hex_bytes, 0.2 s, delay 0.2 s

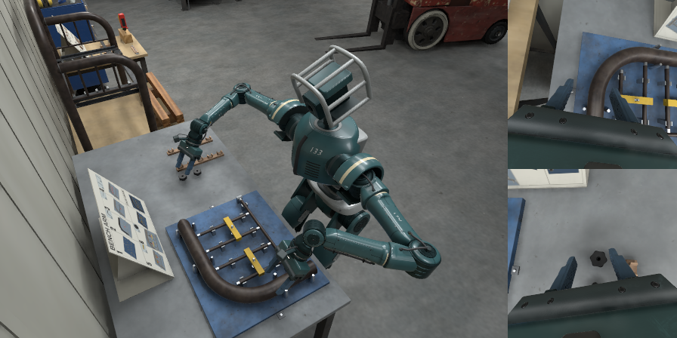R -336 1028 1157, -40 82 -40, -71 0 71, 60. L 52 949 551, -51 83 -21, -40 -1 92, 68. Base. Camera 1100, -1 67 75, 100 1 0

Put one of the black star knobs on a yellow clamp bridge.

7E680681C80080080074C80080080080080080062E800800800
